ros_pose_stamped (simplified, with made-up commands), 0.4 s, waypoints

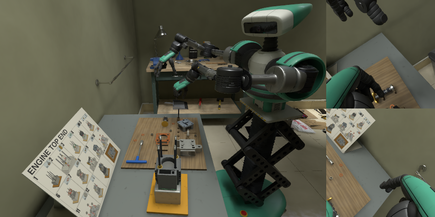R 507 -246 321, 0 1 -100, 98 17 1, 96, tips 15 -13 123, 23 104 125, 6 106 125, -10 40 66, -22 39 59. L 434 -184 188, -5 -15 -99, -98 21 2, 11, tips 15 -28 124, 16 -66 125, 6 -43 74, -10 -40 66, -22 -39 59. Base. Camera 656 871 646, -10 -89 -44, -99 13 -4
right_pose: {position: {x: 0.5073, y: -0.2463, z: 0.3206}, orientation: {x: -0.643, y: -0.766, z: -0.006, w: 0.003}}
right_gripper: {position: 0.0960}
right_thumb: {thumb_x: 0.0150, thumb_y: -0.0126, thumb_z: 0.1229}
right_index: {index_x: 0.0234, index_y: 0.1044, index_z: 0.1247}
right_middle: {middle_x: 0.0059, middle_y: 0.1062, middle_z: 0.1251}
right_ring: {ring_x: -0.0096, ring_y: 0.0401, ring_z: 0.0660}
right_little: {little_x: -0.0216, little_y: 0.0394, little_z: 0.0593}
left_pose: {position: {x: 0.4344, y: -0.1835, z: 0.1876}, orientation: {x: 0.626, y: -0.775, z: 0.044, w: 0.069}}
left_gripper: {position: 0.0112}
left_thumb: {thumb_x: 0.0153, thumb_y: -0.0283, thumb_z: 0.1241}
left_index: {index_x: 0.0156, index_y: -0.0656, index_z: 0.1253}
left_middle: {middle_x: 0.0062, middle_y: -0.0434, middle_z: 0.0741}
left_ring: {ring_x: -0.0096, ring_y: -0.0401, ring_z: 0.0662}
left_little: {little_x: -0.0216, little_y: -0.0394, little_z: 0.0592}
base: {forward: 0.0000, left: 0.0000, turn_left: 0.000}

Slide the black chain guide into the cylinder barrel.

right_pose: {position: {x: 0.5075, y: -0.2454, z: 0.3209}, orientation: {x: -0.643, y: -0.766, z: -0.006, w: 0.003}}
right_thumb: {thumb_x: 0.0151, thumb_y: -0.0122, thumb_z: 0.1231}
right_index: {index_x: 0.0235, index_y: 0.1058, index_z: 0.1246}
right_ring: {ring_x: -0.0096, ring_y: 0.0402, ring_z: 0.0660}
right_little: {little_x: -0.0208, little_y: 0.0392, little_z: 0.0586}
left_pose: {position: {x: 0.4331, y: -0.1846, z: 0.1383}, orientation: {x: 0.626, y: -0.776, z: 0.049, w: 0.067}}
left_thumb: {thumb_x: 0.0154, thumb_y: -0.0289, thumb_z: 0.1242}
left_index: {index_x: 0.0153, index_y: -0.0655, index_z: 0.1251}
left_middle: {middle_x: 0.0059, middle_y: -0.0436, middle_z: 0.0736}
left_ring: {ring_x: -0.0096, ring_y: -0.0401, ring_z: 0.0664}
left_little: {little_x: -0.0210, little_y: -0.0393, little_z: 0.0584}
base: {forward: 0.0001, left: -0.0001, turn_left: 0.000}
